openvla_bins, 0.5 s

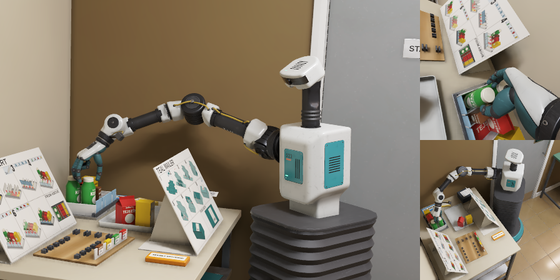R -451 142 2131, -5 99 16, -87 3 -49, 54, tips 14 12 124, 24 82 125, 6 81 125, -10 40 64, -21 39 58. Base. Camera 1470, 5 -99 -14

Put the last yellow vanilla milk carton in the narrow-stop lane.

141 97 123 136 84 123 145 128 128 128 128 128 128 128 128 128 128 128 129 128 128 129 128 128 128
